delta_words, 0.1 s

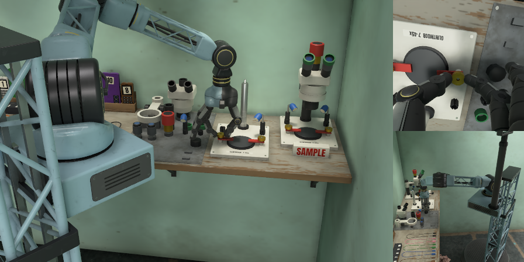R 81 663 1401, 0 100 -1, -100 0 7, 21, tips 0 -24 176, 30 95 176, 0 20 178, -30 95 176. Base. Camera 717, 0 43 90, 100 1 0

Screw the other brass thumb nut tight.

R up 1 ccw 3 close 1t500499500i500501499r500501500 B500500500
